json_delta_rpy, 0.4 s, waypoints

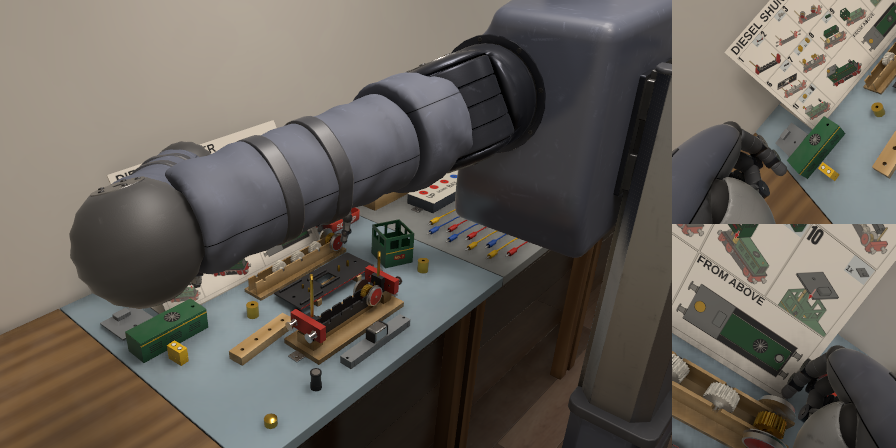R 601 -195 52, 0 10 -99, 100 -1 0, 37, tips 15 11 124, 15 82 126, 6 44 74, -10 40 66, -22 39 59. L 441 299 261, 0 0 -100, -94 34 0, 34, tips 15 -13 125, 15 -80 125, 6 -44 74, -10 -40 66, -21 -39 59. Base. Camera -257 766 774, 58 -66 -48, -75 -66 0

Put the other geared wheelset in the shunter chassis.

{"right": {"position": {"x": -0.4, "y": 0.1, "z": -3.4}, "rotation": {"roll": -0.1, "pitch": -0.1, "yaw": 0.0}, "grip": 0.32, "thumb": {"thumb_x": 0.0, "thumb_y": 5.5, "thumb_z": 0.0}, "index": {"index_x": 0.0, "index_y": -3.5, "index_z": 0.0}, "middle": {"middle_x": -0.2, "middle_y": -0.4, "middle_z": -0.6}, "ring": {"ring_x": 0.0, "ring_y": 0.1, "ring_z": 0.1}, "little": {"little_x": 0.4, "little_y": 0.5, "little_z": -0.3}}, "left": {"position": {"x": -0.2, "y": -0.1, "z": 0.1}, "thumb": {"thumb_x": 0.4, "thumb_y": 0.5, "thumb_z": 0.0}, "index": {"index_x": 0.1, "index_y": 0.3, "index_z": 0.0}, "middle": {"middle_x": 0.0, "middle_y": 0.0, "middle_z": 0.1}, "ring": {"ring_x": -0.1, "ring_y": 0.0, "ring_z": -0.8}, "little": {"little_x": -0.6, "little_y": -0.1, "little_z": -0.3}}}
